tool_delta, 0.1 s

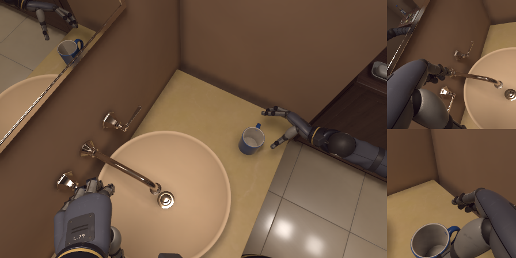R 283 835 361, -71 71 -1, -18 -16 97, 96, tips 15 -12 123, 21 106 124, 4 106 125, -13 107 122, -28 104 102. L -120 475 34, 0 100 0, 30 0 -95, 96, tips 15 12 123, 21 -106 124, 4 -106 125, -13 -107 122, -28 -104 102. Camera 1784, 3 92 39, 100 -3 0

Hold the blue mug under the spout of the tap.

R496501504499501500500t500500500i500500500 L500501500
